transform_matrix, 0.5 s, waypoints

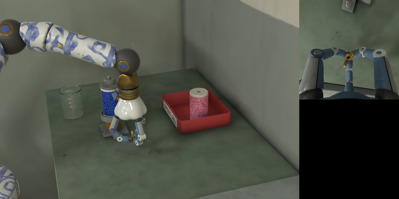R 556 163 40, 0 -1 -100, 100 0 0, 15, tips 0 -17 132, 13 8 132, -13 8 131. Camera 600 -927 706, 1 90 -44, 100 -4 -5
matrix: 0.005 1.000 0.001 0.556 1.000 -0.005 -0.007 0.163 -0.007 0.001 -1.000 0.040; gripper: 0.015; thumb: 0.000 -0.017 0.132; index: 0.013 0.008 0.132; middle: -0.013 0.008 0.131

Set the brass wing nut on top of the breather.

matrix: 0.005 1.000 -0.001 0.550 1.000 -0.005 -0.008 0.177 -0.008 -0.001 -1.000 0.185; gripper: 0.000; thumb: 0.000 -0.012 0.129; index: 0.007 0.004 0.128; middle: -0.007 0.004 0.128
